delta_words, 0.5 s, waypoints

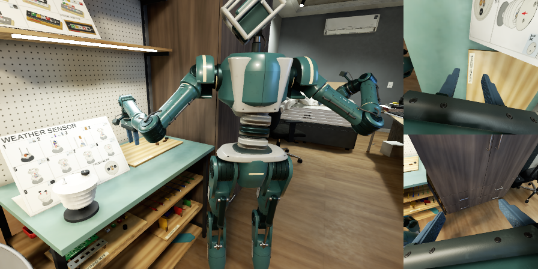R 700 161 1170, -52 53 67, 68 -22 70, 110. L -345 363 991, 5 100 7, -77 -1 64, 45. Base. Camera 504, 0 31 95, 100 -1 0

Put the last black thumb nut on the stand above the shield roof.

R right 0 L right 46 down 19 away 188 tipnear 1 cw 10 tipleft 1
